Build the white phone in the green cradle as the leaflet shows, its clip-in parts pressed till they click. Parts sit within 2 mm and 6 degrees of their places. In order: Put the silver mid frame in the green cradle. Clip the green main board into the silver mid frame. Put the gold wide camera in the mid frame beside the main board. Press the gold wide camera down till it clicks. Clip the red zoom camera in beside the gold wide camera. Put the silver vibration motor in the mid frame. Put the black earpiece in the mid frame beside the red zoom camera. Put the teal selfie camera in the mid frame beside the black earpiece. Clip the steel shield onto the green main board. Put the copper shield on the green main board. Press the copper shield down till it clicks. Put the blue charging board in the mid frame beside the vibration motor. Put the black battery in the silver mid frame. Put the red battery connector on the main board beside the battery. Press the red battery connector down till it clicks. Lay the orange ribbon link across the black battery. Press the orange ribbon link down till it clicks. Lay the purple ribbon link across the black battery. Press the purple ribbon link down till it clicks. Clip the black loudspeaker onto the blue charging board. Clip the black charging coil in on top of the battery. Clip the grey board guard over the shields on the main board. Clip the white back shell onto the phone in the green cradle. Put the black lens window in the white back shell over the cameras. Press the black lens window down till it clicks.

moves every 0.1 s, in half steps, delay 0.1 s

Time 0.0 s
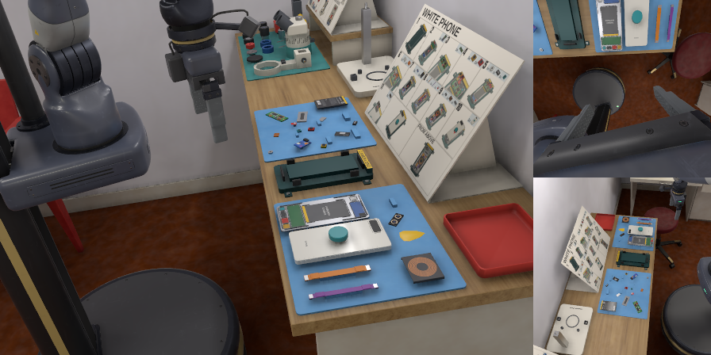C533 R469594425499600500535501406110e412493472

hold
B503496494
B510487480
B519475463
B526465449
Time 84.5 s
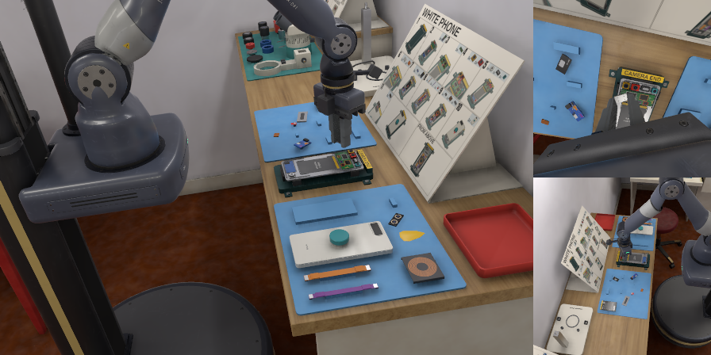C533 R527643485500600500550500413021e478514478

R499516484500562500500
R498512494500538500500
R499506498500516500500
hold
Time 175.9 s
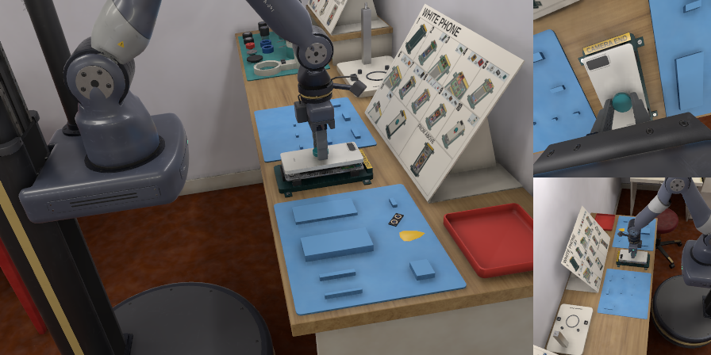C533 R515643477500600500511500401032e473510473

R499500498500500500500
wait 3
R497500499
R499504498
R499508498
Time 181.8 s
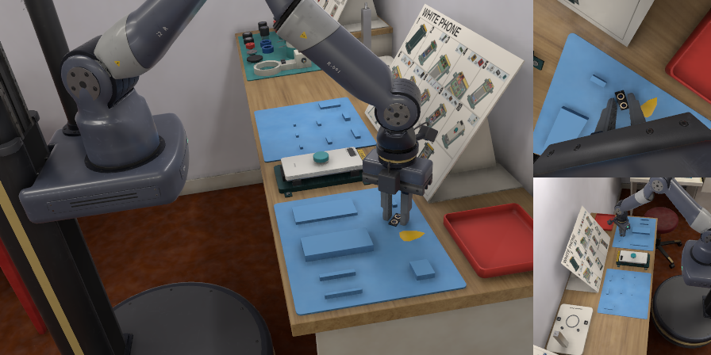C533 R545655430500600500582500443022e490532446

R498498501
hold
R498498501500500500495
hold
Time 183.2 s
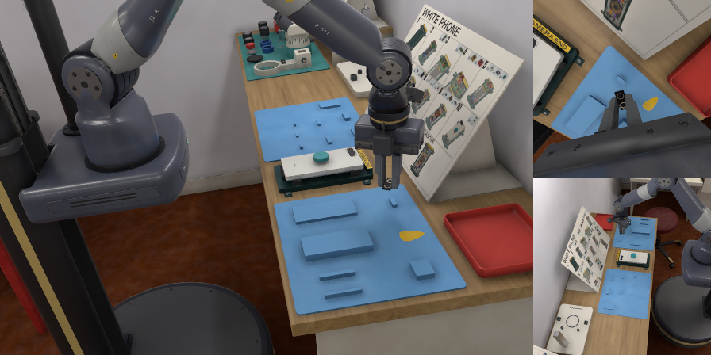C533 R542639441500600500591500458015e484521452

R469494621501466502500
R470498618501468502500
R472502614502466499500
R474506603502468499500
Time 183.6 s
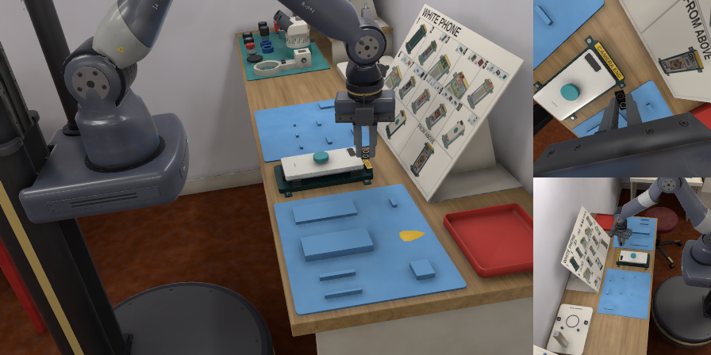C533 R536638467500600500598500483015e480516466

R479516582501468502500
R483526560501468502500
R491526533502476499500
R496520512502486499500
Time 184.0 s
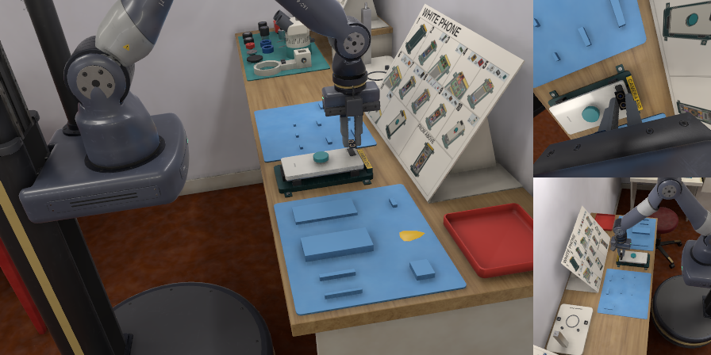C533 R532641482499600500600501504015e480516476

R498512501500492500500
R499506498
hold
R499500498
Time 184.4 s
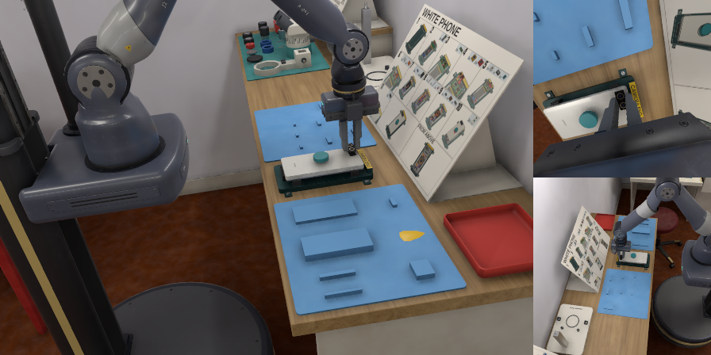C533 R532645484500600500599500511015e482518477

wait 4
R499498498
R498498497
hold
hold
hold
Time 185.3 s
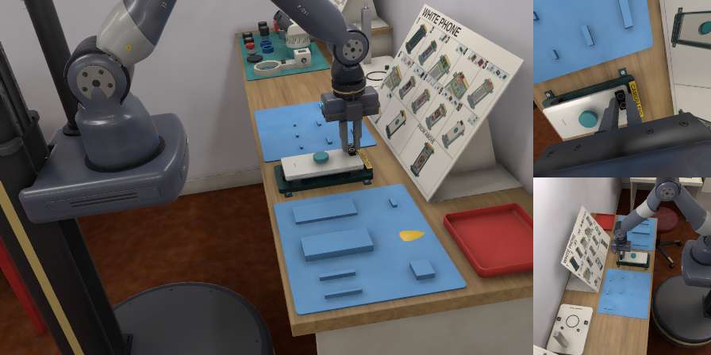C533 R532645483500600500599500511015e482518477

R499500498
R498504497
R498506497
R499506498
R500508500
R497508499
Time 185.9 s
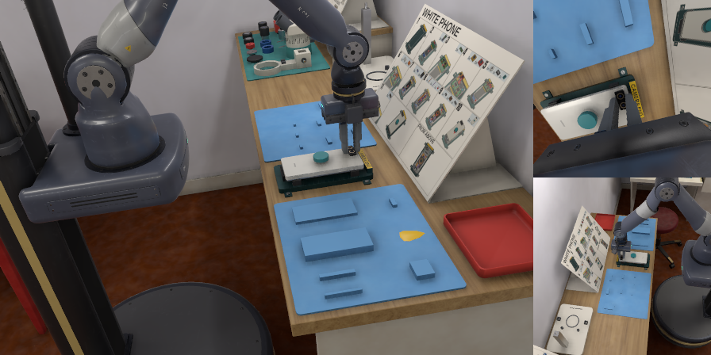C533 R532646483500600500599500511015e482519476

R499508498
R499512498
hold
hold
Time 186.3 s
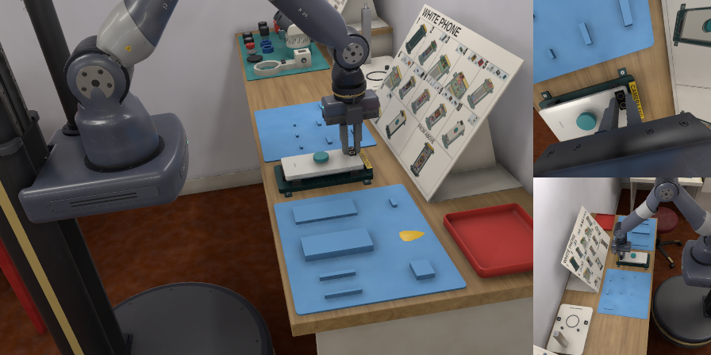C533 R532647483500600500599500511015e483519476

R497506499
R497502499
R497500499
hold
hold
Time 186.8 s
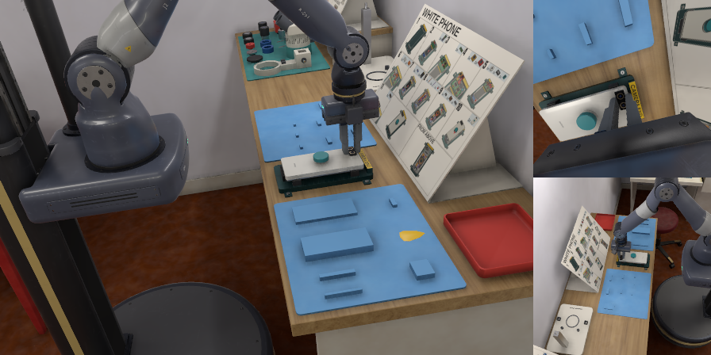C533 R532646483500600500599500511015e483519476

R499500498500500500510
R499500498500500500505
hold
hold
R497496499
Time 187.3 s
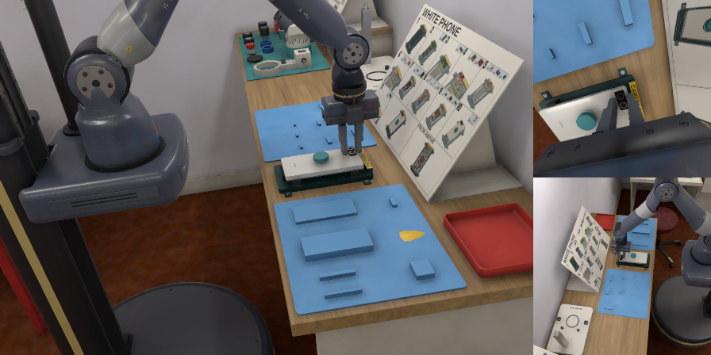C533 R532647483500600500599500511020e483519476

R497488499
R498486501
hold
hold
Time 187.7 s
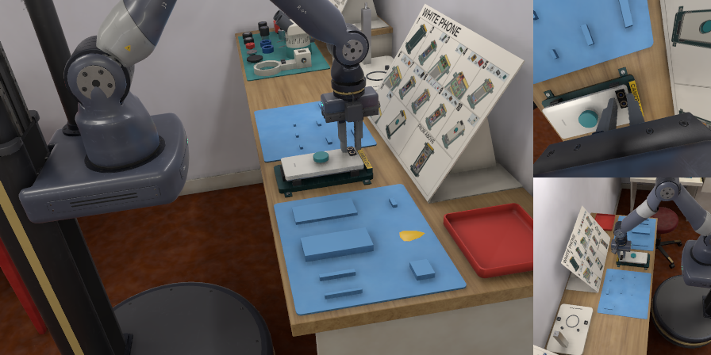C533 R532645483500600500599500511020e482518476

R500498500500500500480
hold
hold
hold
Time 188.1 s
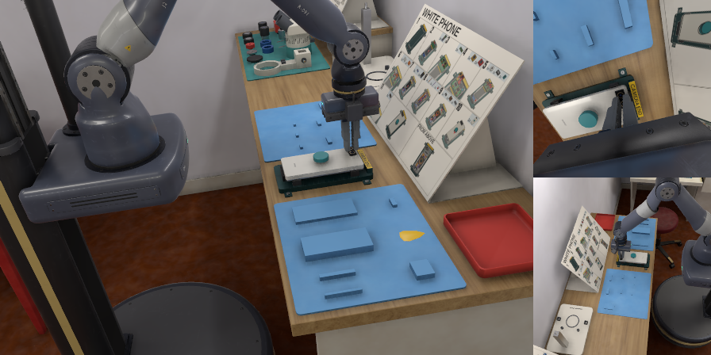C533 R532645483500600500599500511002e482518477

hold
R499502498
R499506498
R499510498
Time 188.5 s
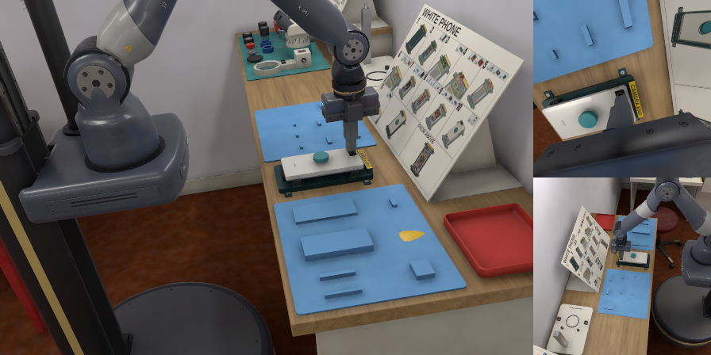C533 R532645483500600500599500511000e482518477

R497510499
R497512499
R497514499
hold
hold
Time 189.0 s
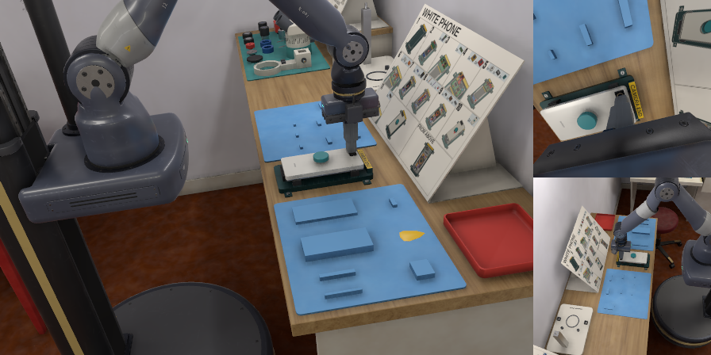C533 R532646483500600500599500511000e483519477

R497506499
R497502499
R497500499
hold
hold
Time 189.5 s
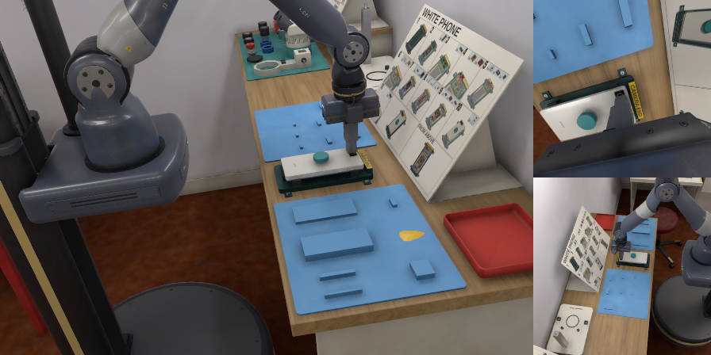C533 R532646483500600500599500511000e482519477

R497490499
R497476499
R497458499
R494444499500500500540
R481424496500500500540
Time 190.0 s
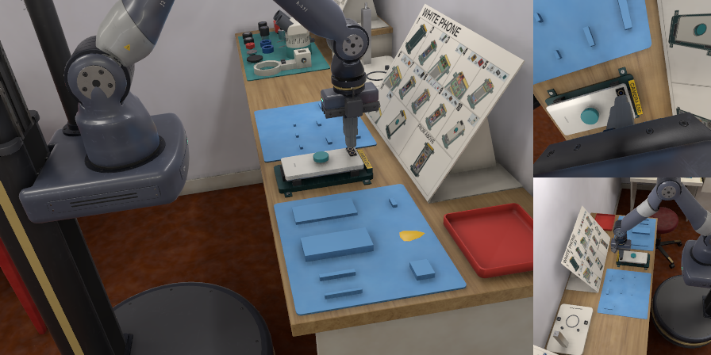C533 R532641483500600500599500511000e480516476

R464416493500500500540
R440420490500500500540
R424432489500500500540
R429448488500500500540
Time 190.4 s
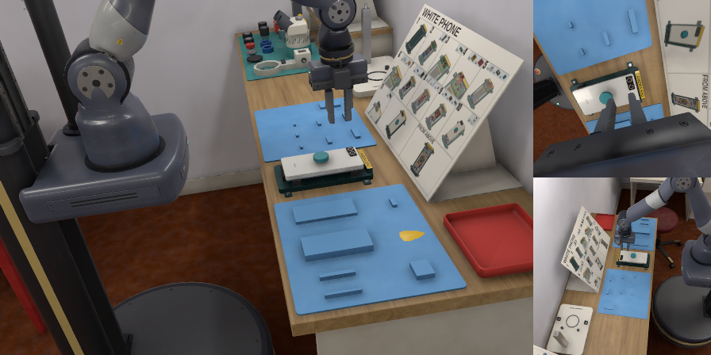C533 R524624482500600500599500511029e466504474

R440458490501500502532
R458472492
R475482495
R486490497
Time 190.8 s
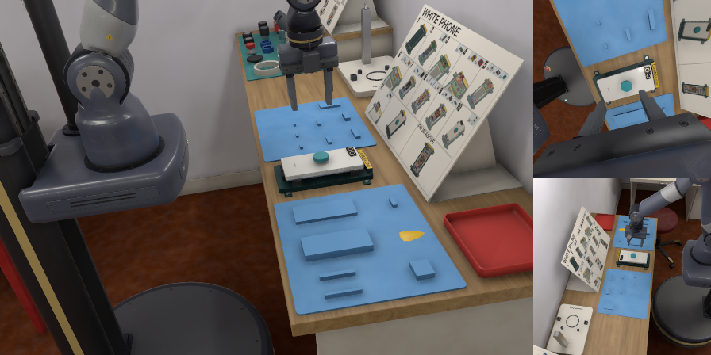C533 R512615480500600500599500511065e452496472

R492494498
hold
hold
hold
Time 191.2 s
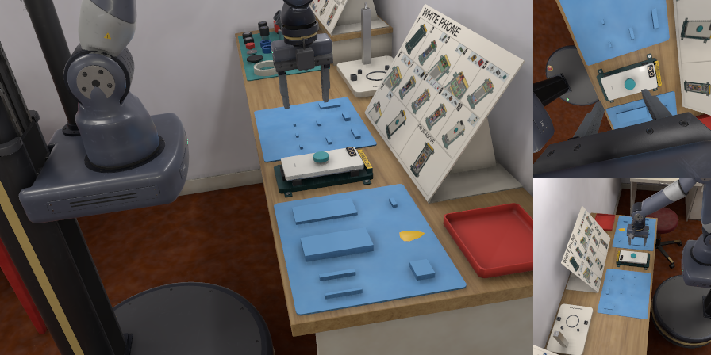C533 R509614480500600500599500511070e450495472

hold
hold
hold
hold
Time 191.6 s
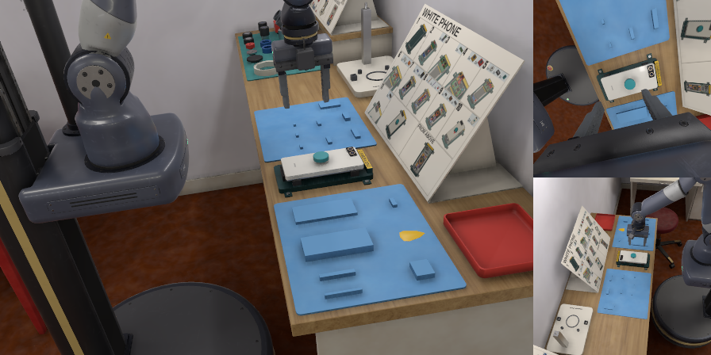C533 R510614480499600500599500511070e450495472

hold
hold
hold
hold
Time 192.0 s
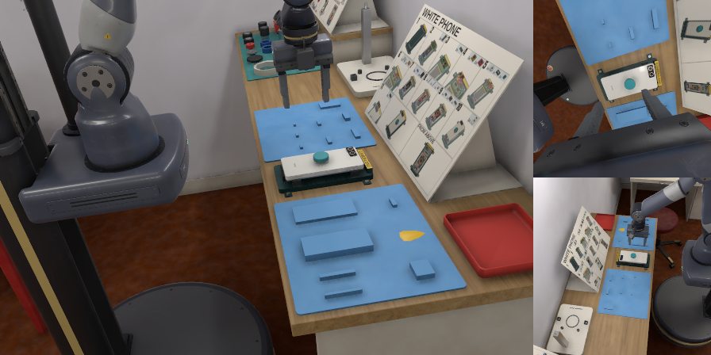C533 R510614480499600500599500511070e450495472

done
